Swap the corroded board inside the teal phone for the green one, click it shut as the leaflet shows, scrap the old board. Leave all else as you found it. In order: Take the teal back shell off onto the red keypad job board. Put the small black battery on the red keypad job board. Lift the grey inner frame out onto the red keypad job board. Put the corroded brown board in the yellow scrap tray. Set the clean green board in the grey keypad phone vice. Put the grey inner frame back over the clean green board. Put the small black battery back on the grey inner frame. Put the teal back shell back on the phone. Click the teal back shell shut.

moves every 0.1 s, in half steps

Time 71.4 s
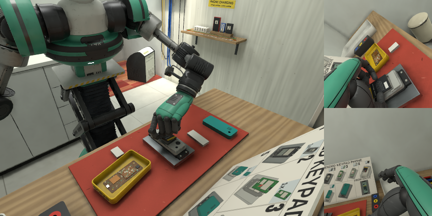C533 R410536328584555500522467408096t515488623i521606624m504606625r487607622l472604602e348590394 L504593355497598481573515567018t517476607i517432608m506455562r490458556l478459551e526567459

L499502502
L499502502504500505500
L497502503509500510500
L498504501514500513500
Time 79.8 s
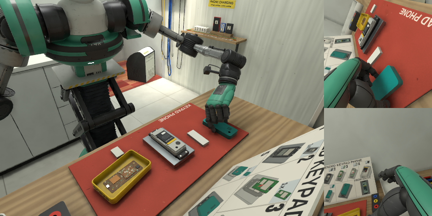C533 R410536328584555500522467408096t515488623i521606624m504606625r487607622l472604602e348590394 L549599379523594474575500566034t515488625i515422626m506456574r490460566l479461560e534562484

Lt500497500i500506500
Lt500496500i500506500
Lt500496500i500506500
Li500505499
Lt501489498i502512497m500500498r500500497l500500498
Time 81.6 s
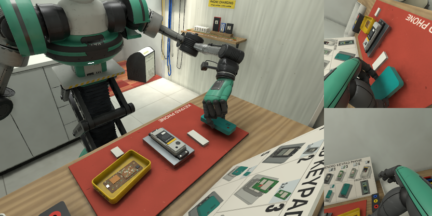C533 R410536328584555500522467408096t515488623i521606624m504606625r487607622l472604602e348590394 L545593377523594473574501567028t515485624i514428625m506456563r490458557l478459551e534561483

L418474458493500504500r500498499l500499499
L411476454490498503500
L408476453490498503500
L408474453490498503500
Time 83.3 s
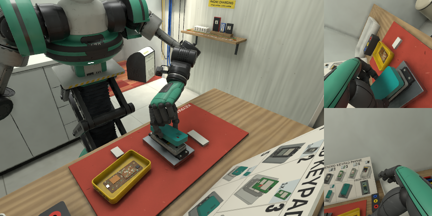C533 R410536328584555500522467408096t515488623i521606624m504606625r487607622l472604602e348590394 L505587356519590461573514567028t515485624i514428625m506455563r490457556l478458551e529568469

L498518501
L500514500
L499510498t500479496
L498504499
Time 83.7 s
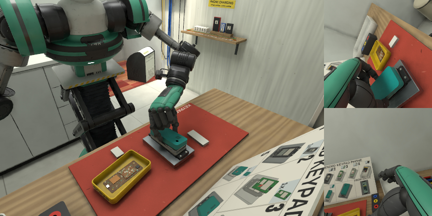C533 R410536328584555500522467408096t515488623i521606624m504606625r487607622l472604602e348590394 L504590356520590462573512567028t514485624i514428625m506455563r490457556l478458551e528569469

L497500497
L497500497
L497502497505500495500
L495504497509500489500
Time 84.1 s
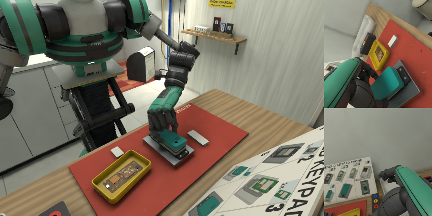C533 R410536328584555500522467408096t515488623i521606624m504606625r487607622l472604602e348590394 L504591356522590464574509567028t514485624i514428625m506455563r490457556l478458551e528569467

L497504497513498486500
L499504496513498488500
L501502498509500493500
L505500496506500498500
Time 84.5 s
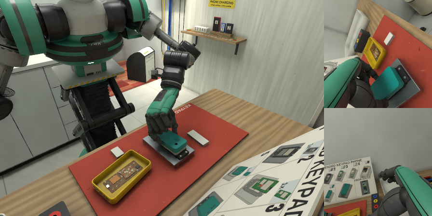C533 R410536328584555500522467408096t515488623i521606624m504606625r487607622l472604602e348590394 L504592355528591471573499568028t514485624i514428625m506455563r490457556l478458551e527567463

L505500496505500503500
L505500496504500505500
L506500498504500505500
L504502499503500503500
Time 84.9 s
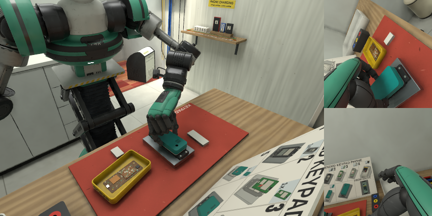C533 R410536328584555500522467408096t515488623i521606624m504606625r487607622l472604602e348590394 L504592355525593474573499568028t515485624i514428625m506455563r490457556l478458551e527566461

L502502499503500503500
hold
L501502502502500501500
hold
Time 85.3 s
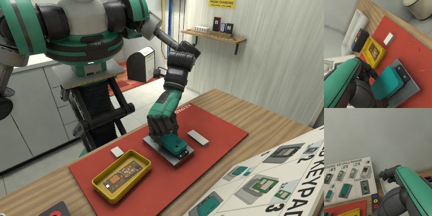C533 R410536328584555500522467408096t515488623i521606624m504606625r487607622l472604602e348590394 L504593355524594476573499568028t514485624i514428625m506455563r490457556l478458551e527566461

hold
hold
L501490502
L501480502
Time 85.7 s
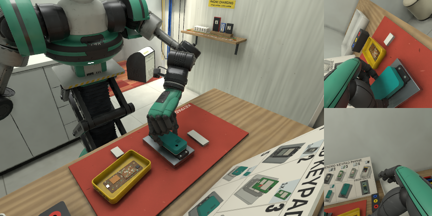C533 R410536328584555500522467408096t515488623i521606624m504606625r487607622l472604602e348590394 L504592355524594476574499568028t514485624i514428626m506455563r490457556l478458551e527566460

L501474502
L502476501498500501500
L501484504490500501500
L500490506482498503500
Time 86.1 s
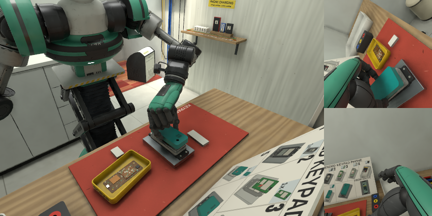C533 R410536328584555500522467408096t515488623i521606624m504606625r487607622l472604602e348590394 L505587356524593471573502568028t514485624i514428626m506455563r490457556l478458551e528565461

L498494509476498504500
L500496508476500504500
L500498506486500502500
hold
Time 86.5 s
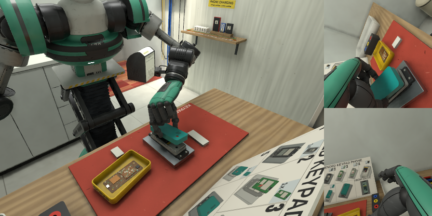C533 R410536328584555500522467408096t515488623i521606624m504606625r487607622l472604602e348590394 L504587357522589460573513567028t514485624i514428626m506455563r490457556l478458551e528568469

hold
hold
L500508500501500504500
L499516498504500507500
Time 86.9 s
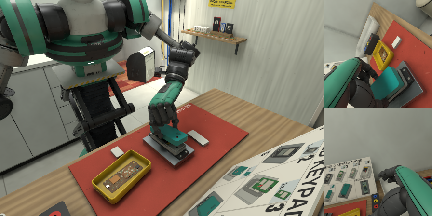C533 R410536328584555500522467408096t515488623i521606624m504606625r487607622l472604602e348590394 L504588356520589460572514568028t514485624i514428626m506455563r490457556l478458551e528569469

L501518498504500507500
L500514500
L498508501
L498504499
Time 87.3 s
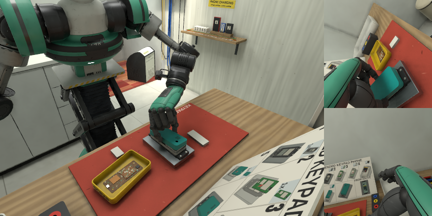C533 R410536328584555500522467408096t515488623i521606624m504606625r487607622l472604602e348590394 L504590356518590462572514568028t514485624i514428626m506455563r490457556l478458551e528570469

L497500497
L497500497
L497502497505500495500
L496504495509500489500
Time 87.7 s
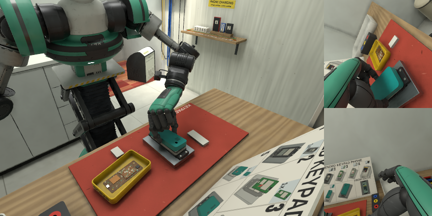C533 R410536328584555500522467408096t515488623i521606624m504606625r487607622l472604602e348590394 L504591356521591464572511568028t514485624i514428626m506455563r490457556l478458551e527569468

L496504495513500486500
L497504497513498486500
L501502496509498493500
L505500496504500501500
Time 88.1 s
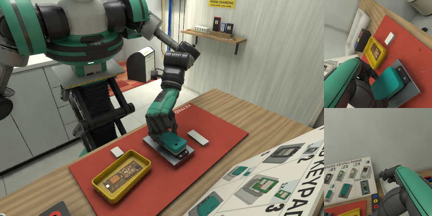C533 R410536328584555500522467408096t515488623i521606624m504606625r487607622l472604602e348590394 L504592355527592471572501569029t514485624i514428626m506455563r490457556l478458551e527567463

L505500496505500503500
L505500496505500503500
L505500496504500505500
L504502499503500503500
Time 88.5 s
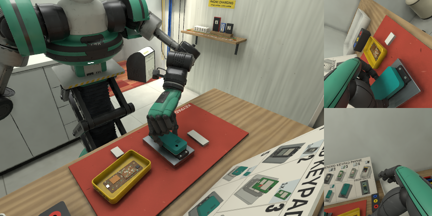C533 R410536328584555500522467408096t515488623i521606624m504606625r487607622l472604602e348590394 L504592355525593474572500569029t515485624i515428626m506455563r490457556l478458551e527567461

L502502499503500503500
L501504502503500503500
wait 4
Lt501483498i503516496
Lt500494499i501505499
Lt500501500i500499500
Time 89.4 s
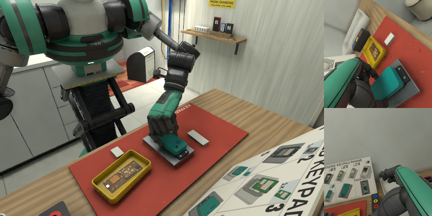C533 R410536328584555500522467408096t515488623i521606624m504606625r487607622l472604602e348590394 L504593355523594475572501569030t514486624i515427626m506455563r490457556l478458551e527567461

Lt500501500
Lt500502500i500499500
Lt500502500i500498500
Lt500505500i500493500m500500502r500501501l500501501
Lt501505500i501491500m500501506r500500503
Lt501502500m500502507r500501505l500501504
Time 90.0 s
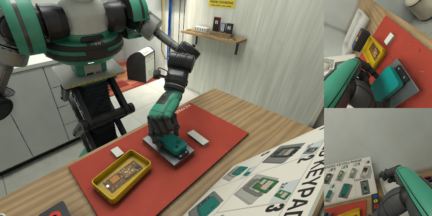C533 R410536328584555500522467408096t515488623i521606624m504606625r487607622l472604602e348590394 L504593355523594475572500569039t514491624i514420626m506456566r490457557l478459551e527567461

Lt501498500i500497500m500501507r500503505l501503505
Lm500500505r500502505l501501506
Li500501500r500501504l501500503
Ll500499503
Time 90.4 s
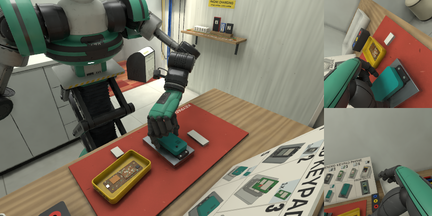C533 R410536328584555500522467408096t515488623i521606624m504606625r487607622l472604602e348590394 L504593355523594475572500569038t515489624i515417626m506457573r490460564l479461557e527567461

Lm500500501r500500502l500500502
L498496501r500500502
L498488501
L500480500
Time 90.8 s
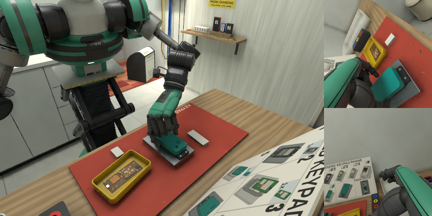C533 R410536328584555500522467408096t515488623i521606624m504606625r487607622l472604602e348590394 L504592355523594475572501569037t515489624i515417626m506457574r490460566l478461559e527567461

L502476501
L503478503
L503488503
hold
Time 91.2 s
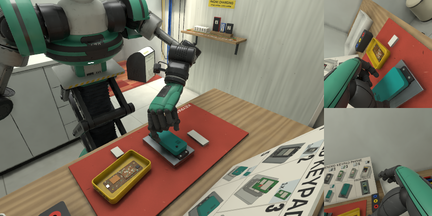C533 R410536328584555500522467408096t515488623i521606624m504606625r487607622l472604602e348590394 L505588355523594475572501569037t515489624i515417626m506457574r490460566l478461559e527565461

hold
Lt500497500i500502500
Lt500492500i500508500
Lt500488500i500511500
Lt500489500i500512500
Lt500490500i500506500
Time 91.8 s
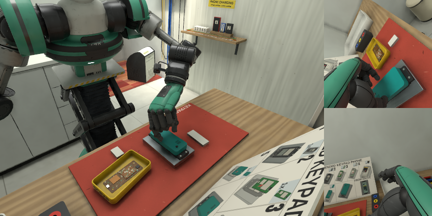C533 R410536328584555500522467408096t515488623i521606624m504606625r487607622l472604602e348590394 L505588355523594475572501569021t515478624i515428626m506457574r490460566l478461559e527565461

Lt500498500i500506500
Lt500497500i500504500
Lt500499500i500503499
Lt501492499i501509498m500500499r500500499l501500499
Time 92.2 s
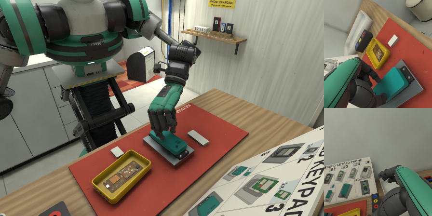C533 R410536328584555500522467408096t515488623i521606624m504606625r487607622l472604602e348590394 L505588355523594475572501569014t515474624i515433626m506457574r490460566l478461559e527565460

Lt500500499i500501500m500499500r500501500l501500500
Lt500495499i500506499m500500499r500500499l500500499
L500504500t499502501i499497501m500500501r500500501l500500501
L500510500t500501501
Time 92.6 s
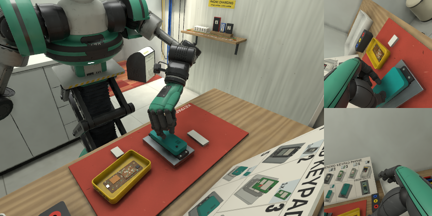C533 R410536328584555500522467408096t515488623i521606624m504606625r487607622l472604602e348590394 L505588355523594475572501569007t515470623i515439625m507457573r490460566l479461559e527565461

L500512500
L500514500i500498500
L501518502
L501524502i500497500
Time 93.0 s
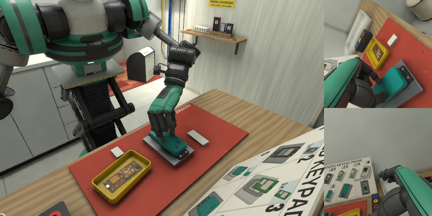C533 R410536328584555500522466408096t515488623i521606624m504606625r487607622l472604602e348590394 L505589355523594474572501569010t514471624i515436625m507457574r490460567l479461560e527566461

L500526500
L500530500i500497501
hold
L502530499i500496501
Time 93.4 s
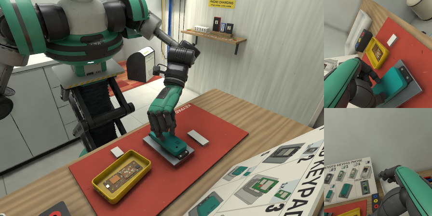C533 R410536329584555500522466408096t515488623i521606624m504606625r487607622l472604602e348590394 L504590355524594474572501569010t514472624i515436625m507457574r490460567l479461560e527566461

hold
Lt503500501
hold
Li500495502
L502526499t503504501i500492502
L502506499t504512501i500484501
L502484501t504519500i500476500
L502460506t504527499i501469498
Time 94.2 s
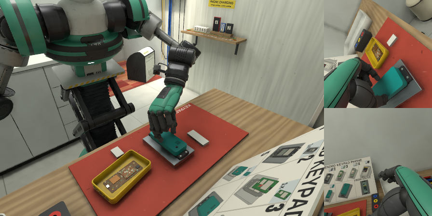C533 R410536328584555500522467408096t515488623i521606624m504606625r487607622l472604602e348590394 L505589356523594475572500569020t516477625i515428626m507457574r490460567l479461560e527566461

L501440518t499518499i500483499r500500499
L501438541t498514500i500490500
L501440562t497512500i499494501
L504442574t499513499i500490499
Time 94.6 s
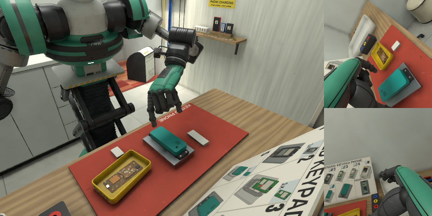C533 R410536328584555500522466408096t515488623i521606624m504606625r487607622l472604602e348590394 L505576364523594475572501569060t516504625i515401625m507457574r490460566l479461560e531562465

L505444578
L504448574t500504499e523474552
L502452566e519474545
L502462551e512480534
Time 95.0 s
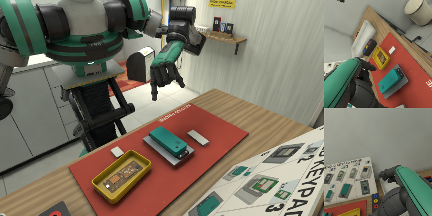C533 R410536328584555500522467408096t515488623i521606624m504606625r487607622l472604602e348590393 L506566377523594475572501569071t515512623i515396624m507457574r490460566l479461560e536557476

L501474535
L501486518
L500496506
hold
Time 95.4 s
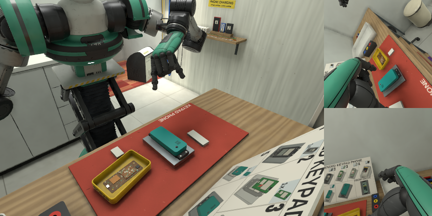C533 R410536328584555500522467408096t515488623i521606624m504606625r487607622l472604602e348590394 L506561384523594475573501569071t515512623i515396624m507457574r490460566l479461560e537555479

hold
hold
hold
hold
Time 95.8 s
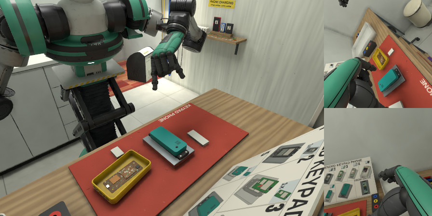C533 R410536328584555500522467408096t515488623i521606624m504606625r487607622l472604602e348590394 L506561384523594475573501569071t515512623i515396624m507457574r490460566l479461560e537555479

hold
hold
hold
hold
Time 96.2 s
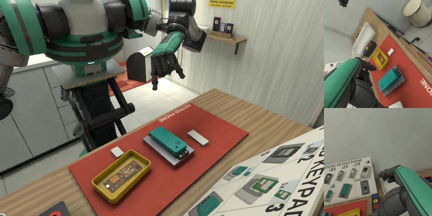C533 R410536328584555500522467408096t515488623i521606624m504606625r487607622l472604602e348590394 L506561384523594475573501569071t515512623i515396624m507457574r490460566l479461560e537555479

done
